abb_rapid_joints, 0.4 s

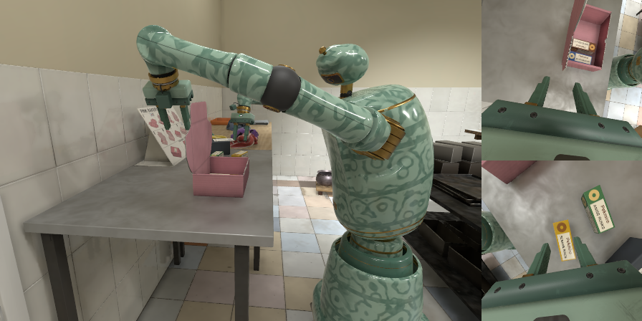R joints 129 66 -100 97 -101 101 -72, 560 -330 916, 9 29 -95, 95 -31 0, 47. L joints 135 31 -102 43 -91 124 -115, 664 250 1047, -1 -47 -88, -100 0 1, 46. Torso joints 147. Base. Camera 405 957 1131, 11 -96 -25, -99 -12 0
T_ROB_R: MoveAbsJ [129.3,65.8,-99.7,97.3,-100.6,101.5,-71.5], vmax, fine, tool0;
T_ROB_R: g_MoveTo 46.6;
T_ROB_L: MoveAbsJ [134.7,30.7,-102.3,42.9,-91.1,124.4,-115.0], vmax, fine, tool0;
T_ROB_L: g_MoveTo 46.1;
Set_torso [146.7];
Set_base [0.0,0.0,0.0];

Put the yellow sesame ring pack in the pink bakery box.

T_ROB_R: MoveAbsJ [120.2,66.3,-100.0,99.0,-100.7,90.8,-67.7], vmax, fine, tool0;
T_ROB_R: g_MoveTo 74.6;
Set_base [0.0,0.1,0.0];
